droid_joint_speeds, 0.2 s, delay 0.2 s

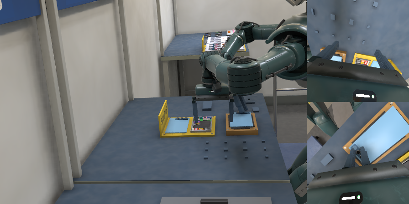R joints 89 12 -104 104 111 -73 -84, 280 32 49, -40 7 -91, 18 98 0, 17. L joints 83 82 -86 137 -92 89 -15, 299 299 97, 0 0 -100, 94 35 0, 110. Torso joints 342. Base. Camera -234 1605 592, 49 -83 -29, -87 -48 -9

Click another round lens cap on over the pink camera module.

[0.26, -0.11, -0.12, 0.34, -0.48, 0.14, 0.54, 1.00, 0.00, 0.00, 0.00, 0.00, 0.00, 0.00, 0.00, 0.00, 0.000, 0.000, 0.000, 0.00]
